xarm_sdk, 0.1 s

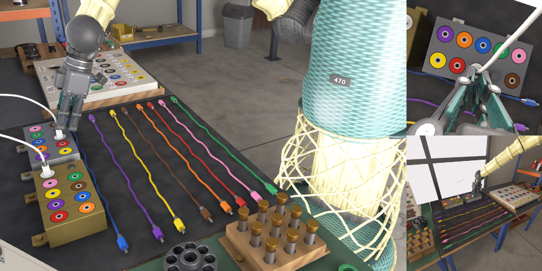R 792 -471 87, 34 -11 -93, -37 -93 -2, 8. Base. Camera 1183 324 531, -66 -56 -51, -65 76 0
arm.set_servo_cartesian([792.0, -471.3, 87.3, -178.5, -21.1, -22.3])
arm.set_gripper_position(61)
base.move(0.0, 0.0, 0.0)

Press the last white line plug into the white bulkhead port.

arm.set_servo_cartesian([791.5, -471.2, 87.8, -178.5, -21.1, -22.4])
arm.set_gripper_position(2)
